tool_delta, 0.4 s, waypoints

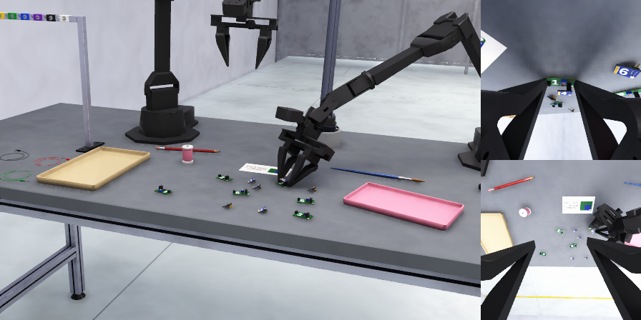R 7 153 1221, -5 100 -7, 96 3 -26, 66. L 112 398 1118, -49 81 -32, 56 1 -83, 34. Camera 413, 1 30 95, 100 -2 0

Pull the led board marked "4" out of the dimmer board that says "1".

R501503509496507506485 L501500499500501500490
